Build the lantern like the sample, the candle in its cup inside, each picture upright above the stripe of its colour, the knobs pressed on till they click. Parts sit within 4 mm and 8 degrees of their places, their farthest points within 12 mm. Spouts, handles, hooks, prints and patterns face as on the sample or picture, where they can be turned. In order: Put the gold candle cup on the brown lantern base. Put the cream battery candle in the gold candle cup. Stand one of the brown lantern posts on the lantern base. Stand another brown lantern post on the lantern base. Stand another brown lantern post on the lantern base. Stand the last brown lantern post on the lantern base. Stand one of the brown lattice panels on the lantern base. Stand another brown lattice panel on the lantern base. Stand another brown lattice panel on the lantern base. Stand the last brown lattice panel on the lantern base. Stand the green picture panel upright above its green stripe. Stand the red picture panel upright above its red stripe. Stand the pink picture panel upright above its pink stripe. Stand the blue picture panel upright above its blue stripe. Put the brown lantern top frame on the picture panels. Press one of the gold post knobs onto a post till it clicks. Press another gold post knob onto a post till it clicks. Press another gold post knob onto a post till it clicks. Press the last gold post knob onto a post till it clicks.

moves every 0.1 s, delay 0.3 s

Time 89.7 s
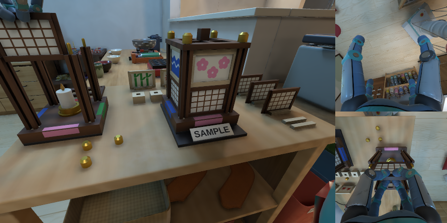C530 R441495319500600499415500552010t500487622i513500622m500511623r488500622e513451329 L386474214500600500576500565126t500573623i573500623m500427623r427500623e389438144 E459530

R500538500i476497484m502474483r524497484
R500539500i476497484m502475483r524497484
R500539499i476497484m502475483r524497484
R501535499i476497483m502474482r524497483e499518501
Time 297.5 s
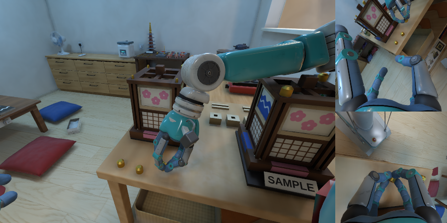C530 R499567307467590471431498572010t500494622i510500619m500518622r484500620e588507330 L442551282559536573578500437028t500521623i595500610m500479623r408500612e380489193 E459530

Rt501506497m503489495r504499498e498489506
Rm503489495r504499497e494478512
Rt501506496m503489495r504498497e492474514
Rt501506496m503489495r504498498e491475513
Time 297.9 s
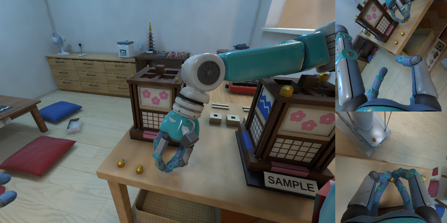C530 R499567306467590471431498572010t500494622i510500619m500518622r484500620e588507330 L441551282559536573578500437028t500521623i595500610m500479623r408500612e380489193 E459530

Rt501506496m503489495r504498498e490474513
Rt501506497m503489495r504498498e489474512
Rt501506497m503489495r504498498e488477510
Rt501506497m503489495r504498498e488477509
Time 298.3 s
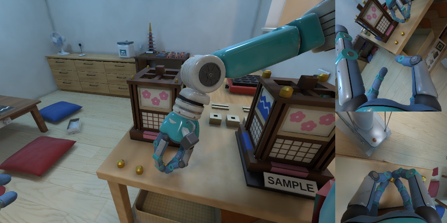C530 R499567307467590471431498572010t500494622i510500619m500518622r484500620e585498336 L441551282559536573578500437028t500521623i595500610m500479623r408500612e380489193 E459530

Rt501506496m503490495r504498498e487478508
Rt501506496m503490495r504498498e486479507
Rt501506496m503490495r504498498e484480506
Rt501506497m503490495r504498498e484478506
